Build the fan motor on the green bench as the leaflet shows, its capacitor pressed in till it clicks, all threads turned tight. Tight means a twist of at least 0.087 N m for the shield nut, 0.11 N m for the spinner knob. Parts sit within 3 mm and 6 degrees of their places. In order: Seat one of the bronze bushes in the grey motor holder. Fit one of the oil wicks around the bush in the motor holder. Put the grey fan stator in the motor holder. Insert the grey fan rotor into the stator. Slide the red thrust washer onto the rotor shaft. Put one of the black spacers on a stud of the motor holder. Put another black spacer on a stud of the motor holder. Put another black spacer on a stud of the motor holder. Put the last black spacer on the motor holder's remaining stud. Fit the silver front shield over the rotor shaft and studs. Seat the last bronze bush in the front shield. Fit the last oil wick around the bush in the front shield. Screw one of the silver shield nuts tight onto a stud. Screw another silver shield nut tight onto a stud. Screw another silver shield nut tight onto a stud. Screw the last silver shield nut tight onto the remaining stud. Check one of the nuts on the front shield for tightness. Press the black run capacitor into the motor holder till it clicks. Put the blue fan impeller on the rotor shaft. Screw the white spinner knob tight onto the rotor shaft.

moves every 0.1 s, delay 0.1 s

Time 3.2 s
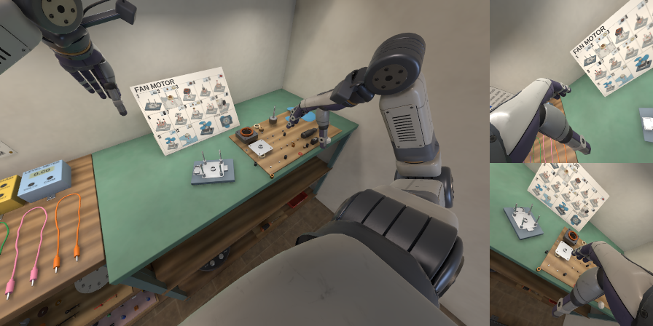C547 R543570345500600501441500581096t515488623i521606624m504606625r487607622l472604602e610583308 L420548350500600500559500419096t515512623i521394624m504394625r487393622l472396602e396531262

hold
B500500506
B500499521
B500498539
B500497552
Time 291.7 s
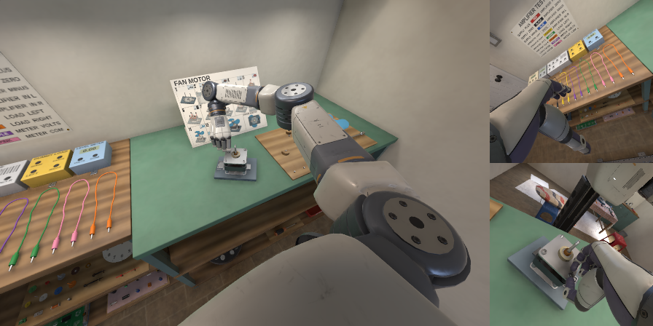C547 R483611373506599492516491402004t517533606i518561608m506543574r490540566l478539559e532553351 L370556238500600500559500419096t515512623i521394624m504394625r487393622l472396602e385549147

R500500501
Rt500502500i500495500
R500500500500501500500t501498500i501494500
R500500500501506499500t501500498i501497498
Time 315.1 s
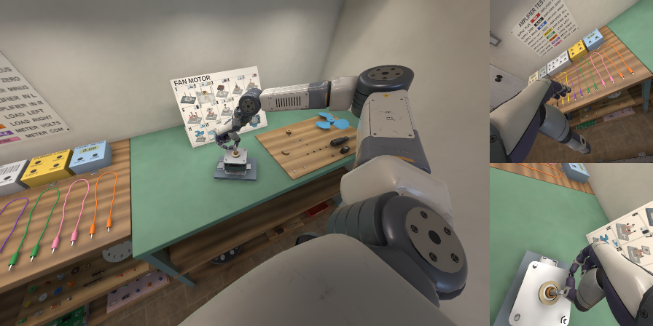C547 R483611375507599492404509527003t517533606i518557608m506545563r490542556l478541550e577542344 L370556238500600500559500419096t515512623i521394624m504394625r487393622l472396602e385549147

R499499500497450505500t500501500i500502500m500499505r500499504l501499503
R499498499496445505500i500502500m500498507l501498504
R499499499496439505500t500501500m500498508r500499507l501499506e450513515
R499500498495435505500m500500506r500499504l500499503
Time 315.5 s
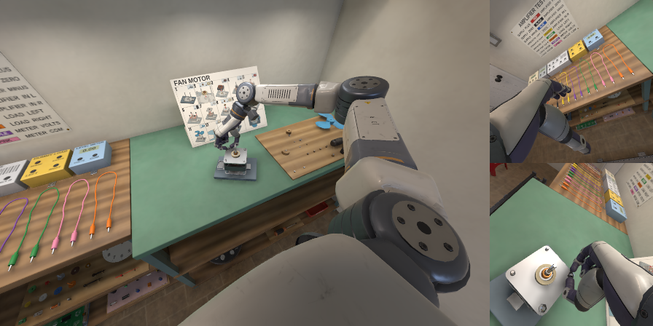C547 R483611374507599492407504464004t517533607i518560608m506543567r490541559l478540553e568548348 L370555238500600500559500419096t515512623i521394624m504394625r487393622l472396602e385549147

R499501498495433506500m500501504l500500502e432508511
R500502498495433506500m500500502r500500502l500500502
R500502499496434505500m500501502
R500501499497448503500r500500502e451502498
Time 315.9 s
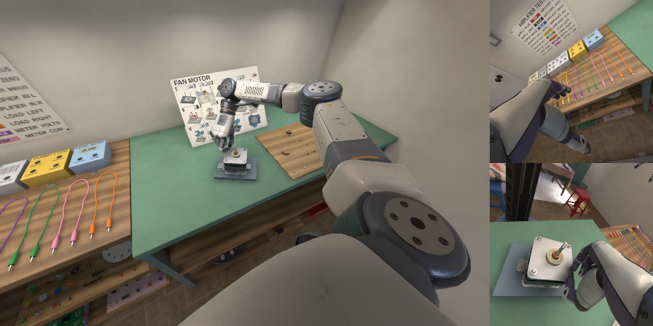C547 R483611374506600492466494406004t517533606i518560608m506543573r490540563l478539557e546552352 L370555238500600500559500419096t515512623i521394624m504394625r487393622l472396602e385549147

R500500499499471501500r500500502l501500502
hold
hold
R501500501500500499500
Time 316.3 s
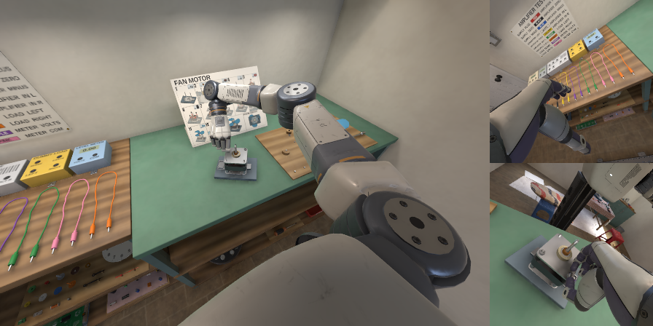C547 R483611373506599492512491401004t517533606i518560608m506544574r490540565l479539559e534553351 L370556238500600500559500419096t515512623i521394624m504394625r487393622l472396602e385549147

hold
hold
Rt500505500i500495500
hold
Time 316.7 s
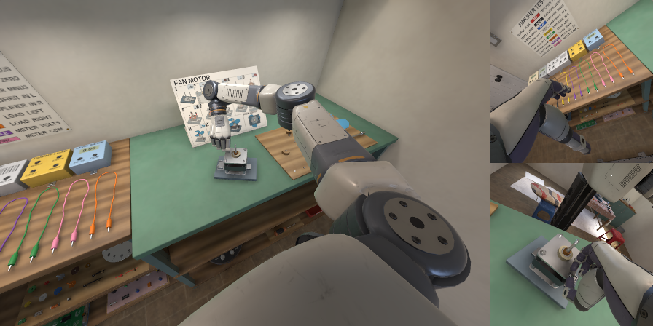C547 R483611373507599492512491401004t517533606i518560608m506544574r490540566l479539559e533553351 L370555238500600500559500419096t515512623i521394624m504394625r487393622l472396602e385549147

Rt500502500i500495500
R500501500500502500500t501498500i501495500
R500501500501507499500t501500498i501498498
R500501500501514499500t501505497i501496497m500500497r500500498l500500498
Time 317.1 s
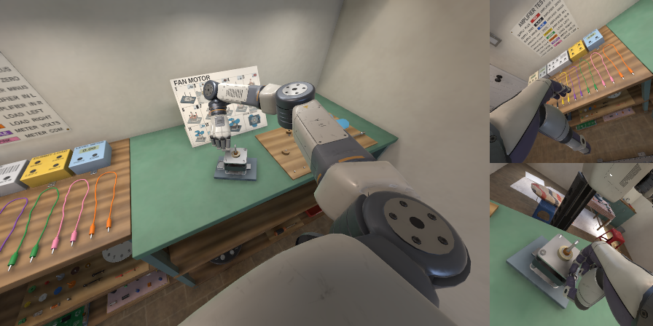C547 R483611374507599492511491401000t517535607i518556608m507544574r490540566l479539559e533553351 L370555238500600500559500419096t515512623i521394624m504394625r487393622l472396602e385549147

R500501501502527498500t501509495i501493495r500500497
R500501501503541497500m500500497l501500497e539497502
R500500502504554495500i501492496m500500497r500500497
R501500502504561495500m500500497r500500497l501500498e561492495
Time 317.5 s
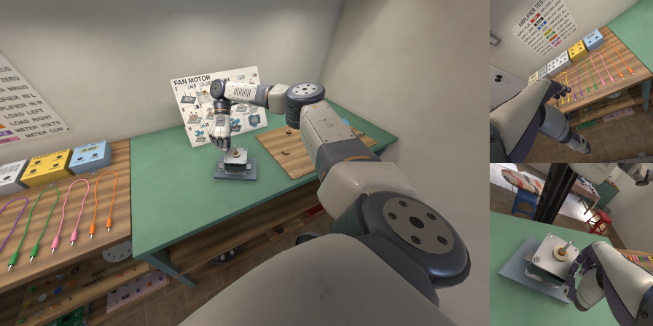C547 R483611374507599492479494402000t518535606i519556607m507544571r491540563l479539557e541553352 L370556238500600500559500419096t515512623i521394624m504394625r487393622l472396602e385549147

R501500502504565495500t501509496m500500497l500500498
R501500502505566495500m500500497r499500497l500500498e564486486
R502501502504562496500
R502501501504557496500m500500497r500501497l500501498
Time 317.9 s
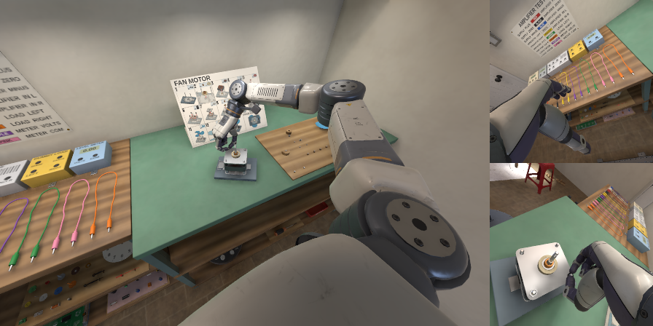C547 R483612374508599492415503448000t518535606i519556608m507544568r491540560l479539555e563550349 L370556238500600500559500419096t515512623i521394624m504394625r487393622l472396602e385549147

R502501501504551497500
R501501500504547497500m500500497r500501498l500501498e520481490
R501501500503541497500
R501501500502527498500
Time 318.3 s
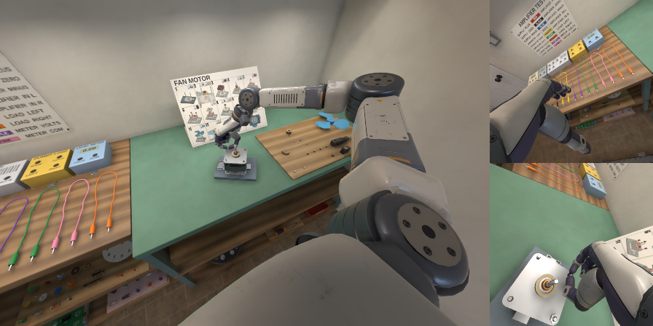C547 R483611375507599492401508514000t518535606i519556608m507544565r491541558l479540553e576544344 L370555238500600500559500419096t515512623i521394624m504394625r487393622l472396602e385549147

R500501500501513499500m500501499r500501499l500501499
hold
hold
Rr499502499
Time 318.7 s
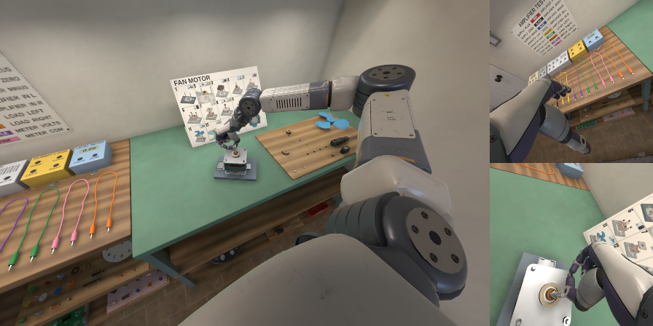C547 R483611375506599492408509538000t518535606i519556608m507545563r490542556l478541551e577541343 L370555238500600500559500419096t515512623i521394624m504394625r487393622l472396602e385549147

Rt500504498i501496498r500501500
Rt500501500i500499500r500499500
R500501499499491500500t500498500i500502500r500499500
R500500499498476501500t500497500i499503500r500499500
R499500500497462503500
R499499500497455504500t500499500i500502500
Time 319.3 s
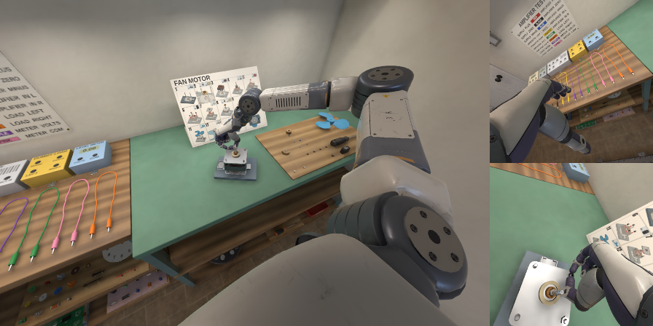C547 R483611375507599492404509526002t518534606i518557608m507545563r490541556l478542551e577542344 L370556238500600500559500419096t515512623i521394624m504394625r487393622l472396602e385549147

R499498500497451505500i500502500m500499505r500499504l500499501
R499498499496446505500t500501500i500502500m500498507l500498505
R499499499496440506500m500498507r500499507l500499504e451512515
R499501498495435506500m500500506l500499503
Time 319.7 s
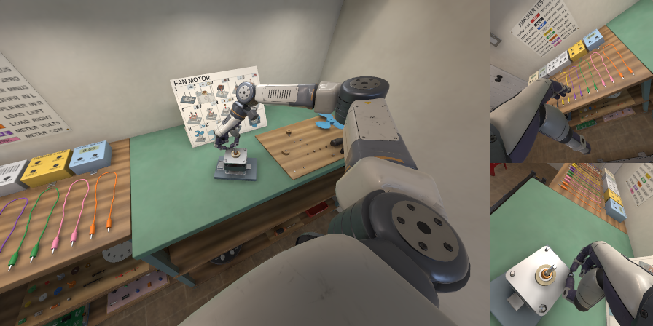C547 R483611374507599492406504465004t518533606i518560608m507544567r490540559l478540553e569548347 L370555238500600500559500419096t515512623i521394624m504394625r487393622l472396602e385549147

R499501499496433506500m499500504r500500504l500500502
R500502498496433505500m499501503e431508507
R501502498496434505500r500500502l501500502
R501501499497448503500m500500501
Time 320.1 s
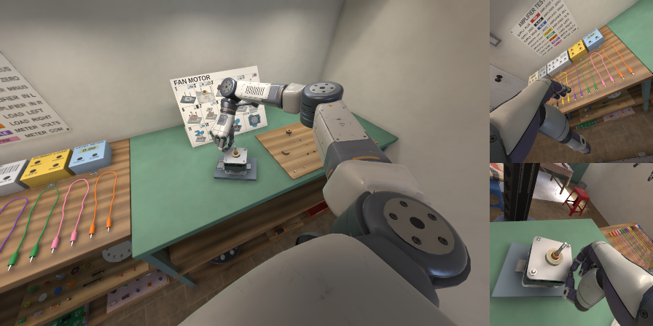C547 R483611374506600492464495407004t518533606i518561608m506543573r490540564l478540556e546552352 L370555238500600500559500419096t515512623i521394624m504394625r487393622l472396602e385549147

R501501499498472501500l500500502
R501500501500491499500l500500502
R501500501
hold
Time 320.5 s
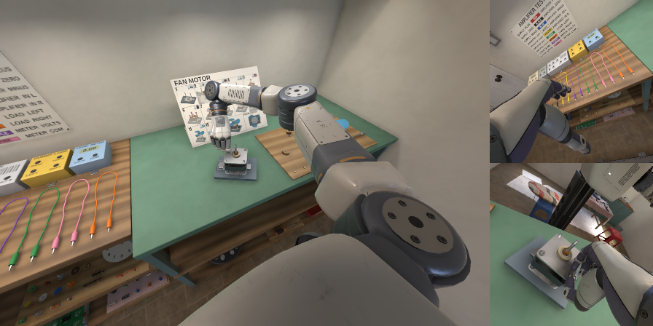C547 R483611373506599491510491401004t518533606i518561608m506543574r490540566l478540559e534554351 L370556238500600500559500419096t515512623i521394624m504394625r487393622l472396602e385549147

Rt500505500i500495500
hold
Rt499500500i501495500
Rt500498500i501495500
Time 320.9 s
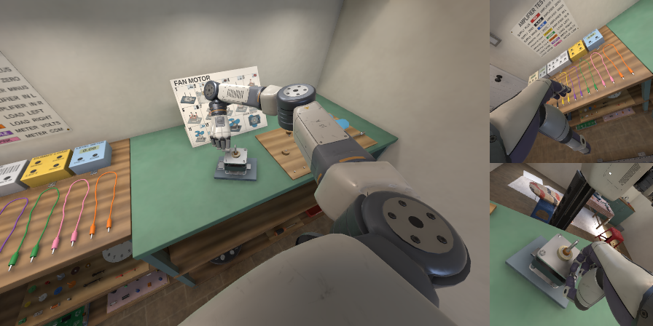C547 R483611374507599492510491401000t518535607i518558608m506543574r490540566l478540559e534554351 L370556238500600500559500419096t515512623i521394624m504394625r487393622l472396602e385549147

R500500499500502500500t500500499i500498499
R500500500501507499500t501504498i500497498m500500499r500501499l500500499
R500501501501515499500m500500497r500500498l500500498
R500501501502529498500t501505498i501496498r500500497e525496502
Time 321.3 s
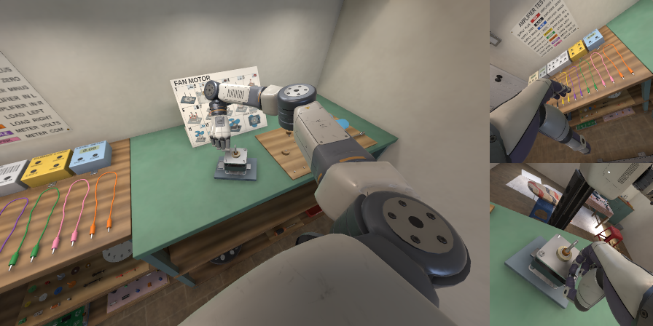C547 R483611374507599492507492401000t517534606i519555608m506543574r490540565l478540559e534554352 L370556238500600500559500419096t515512623i521394624m504394625r487393622l472396602e385549147

R500501501503542497500m500500497r500500497l501500498
R500501502504554495500t501506498i501495498m500500497r500500497l501501498
R501501502504562495500i501494497m500500497l501501498e562494495 Le501500500
R501501502504566495500t501507497m500500497r500501497l500500498
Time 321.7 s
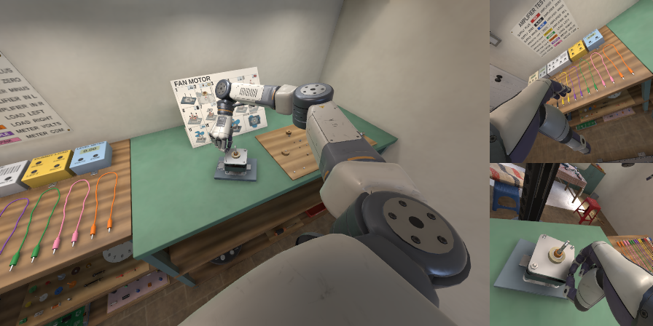C547 R483612374507599493460496409000t518535606i519555608m506543570r490540562l479540557e547553352 L370556238500600500559500419096t515512623i521394624m504394625r487393622l472396602e386550146

R502501502504565495500i501493496m500500497l500500498
R502501501504562495500t500508496i501492496r499501498l500500498e552487485
R502501501504557496500t501509496m500501498r499501498l500501498e541481485
R502501501504552497500
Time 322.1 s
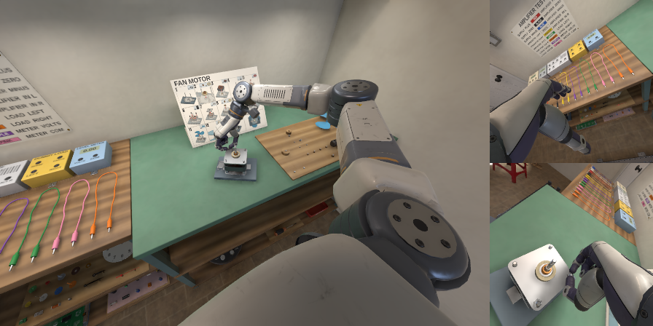C547 R483612375508599492405505468000t518535606i519556608m506543566r490541559l479540554e569549348 L370556238500600500559500419096t515512623i521394624m504394625r487393622l472396602e385549146

R502501500504547497500i502491495m500501498r500501498l500501498e519479490
R501501500503539497500
R501501500502524499500
Rm500501498r500501499l500500499
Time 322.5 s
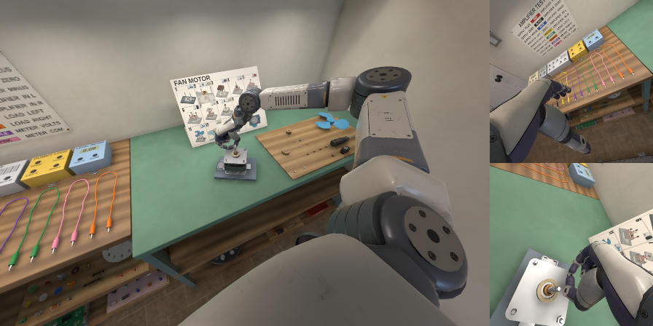C547 R483611375507599492405509529000t518535607i519556608m506545564r490542557l478542552e577541344 L370556238500600500559500419096t515512623i521394624m504394625r487393622l472396602e385549147

R500501499
hold
Rt500508496i501492496
Rt500504498i500496498
R500501499500499499500t500499500i500501500
R500501499499488500500t500497500i500503500
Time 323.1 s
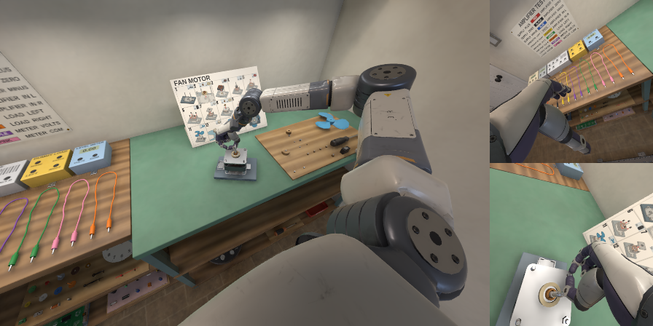C547 R483611375506600492408508538000t518535607i519556608m506546562r490543556l478542551e578540343 L370556238500600500559500419096t515512623i521394624m504394625r487393622l472396602e385549147

R500501499498474501500t500496501i500504500
R499500500497462503500t500497500i500503500
R499499500497454504500t501500500i500503500m500500501r500500501l500500501
R499498500497450505500t500501500m500499504r500499502
